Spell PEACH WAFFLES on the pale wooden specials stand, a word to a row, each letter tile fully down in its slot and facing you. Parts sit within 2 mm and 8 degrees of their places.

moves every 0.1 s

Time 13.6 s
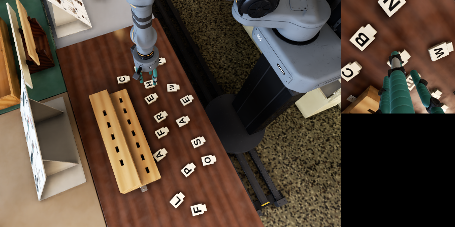C568 R473736390497600502594502533054e487604388

R499500500
hold
hold
R500500499496500503500
R499501499493500505500
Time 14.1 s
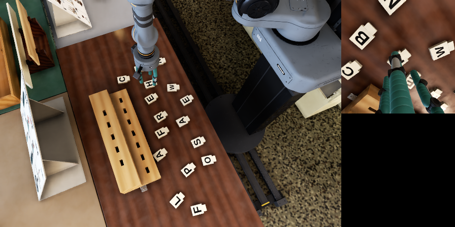C568 R473736390495600498594506533054e487604390

R498502500492500504500
R499503499492500501500
R500503497494500498500
R501503498497500497500
R500503499500500497500
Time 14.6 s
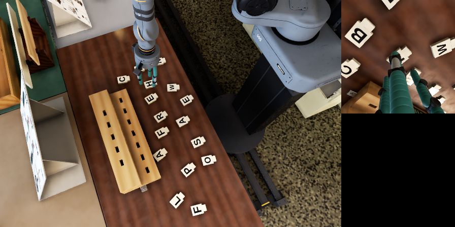C568 R473738389494599489594509532053e487606396

R499503500501500496500
R498504500503500496500
R497504501504500497500
R497505500505500497500
R496505500506500498500
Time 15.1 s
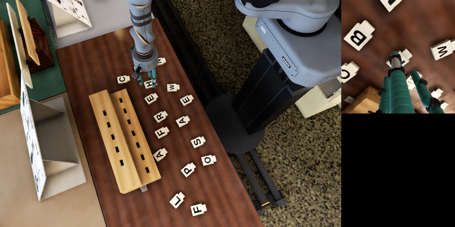C568 R473740389498600494594504533053e485608393

R495505499506500499500e502507484
R494504500505500499500e502506487
Re502504491
R498500500e502502495
Re502502496
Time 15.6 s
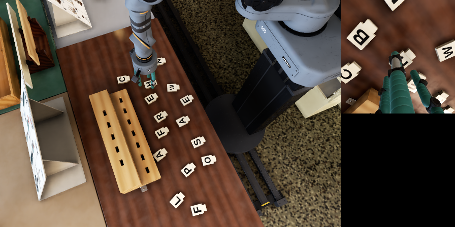C568 R471742389496600499594504533054e485610388

R499500500e502503496
R500500500500500500500
hold
hold
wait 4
R500492499494500498500
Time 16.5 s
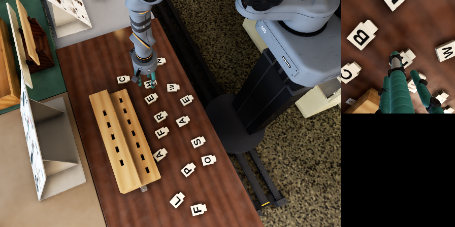C568 R471742389496600499594504533054e485610388

R500484497487500496500
R499479499485500495500
R500477499488500494500
R501476498495500494500
R501476499501499493500
